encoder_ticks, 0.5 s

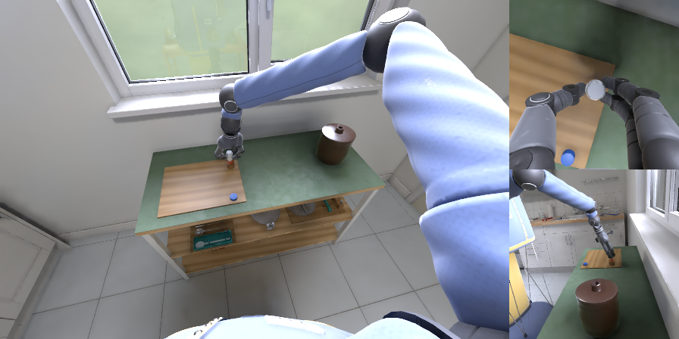R joints 103 14 -117 98 -55 -9 -119, 831 88 90, 32 13 -94, 39 -92 0, 21, tips 0 -23 176, 15 21 178, -15 20 178. Torso joints 636. Camera 138 -7 712, 69 -3 -72, -4 -100 0
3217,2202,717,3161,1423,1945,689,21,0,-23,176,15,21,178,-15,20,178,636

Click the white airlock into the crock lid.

3277,2259,734,3200,1385,1990,714,6,0,1,166,15,1,170,-15,1,170,636
